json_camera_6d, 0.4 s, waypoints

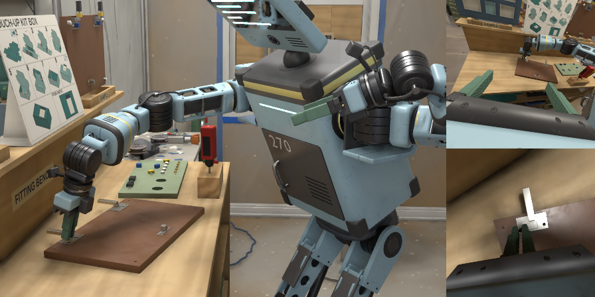R -389 213 1428, -25 91 33, 32 -24 92, 8. L 159 -68 1109, -87 31 39, 33 -22 92, 110. Base. Camera 600, 0 -97 -24
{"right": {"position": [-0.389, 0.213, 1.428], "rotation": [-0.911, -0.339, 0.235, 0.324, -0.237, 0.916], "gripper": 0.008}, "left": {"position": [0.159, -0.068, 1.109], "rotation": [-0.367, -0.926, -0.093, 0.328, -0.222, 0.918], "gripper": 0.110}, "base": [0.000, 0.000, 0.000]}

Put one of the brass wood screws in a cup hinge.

{"right": {"position": [-0.389, 0.222, 1.431], "rotation": [-0.911, -0.338, 0.235, 0.324, -0.237, 0.916], "gripper": 0.000}, "left": {"position": [0.159, -0.068, 1.109], "rotation": [-0.367, -0.926, -0.093, 0.328, -0.222, 0.918], "gripper": 0.110}, "base": [0.000, 0.000, 0.000]}
